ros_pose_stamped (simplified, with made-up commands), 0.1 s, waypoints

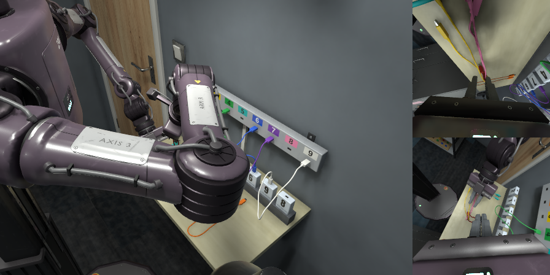R 359 90 259, -13 51 -85, 59 73 35, 2. L 321 150 86, 29 -58 -76, 96 18 23, 18. Base. Camera 280 -587 796, 20 75 -63, 97 -26 0
right_pose: {position: {x: 0.3591, y: 0.0900, z: 0.2585}, orientation: {x: -0.283, y: -0.920, z: -0.232, w: 0.140}}
right_gripper: {position: 0.0020}
left_pose: {position: {x: 0.3212, y: 0.1499, z: 0.0859}, orientation: {x: 0.628, y: 0.698, z: -0.126, w: 0.319}}
left_gripper: {position: 0.0180}
base: {forward: 0.0000, left: 0.0000, turn_left: 0.000}

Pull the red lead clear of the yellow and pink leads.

right_pose: {position: {x: 0.3593, y: 0.0897, z: 0.2582}, orientation: {x: -0.283, y: -0.920, z: -0.232, w: 0.140}}
right_gripper: {position: 0.0000}
left_pose: {position: {x: 0.3335, y: 0.1422, z: 0.0923}, orientation: {x: 0.537, y: 0.757, z: -0.186, w: 0.323}}
base: {forward: -0.0001, left: 0.0000, turn_left: 0.000}
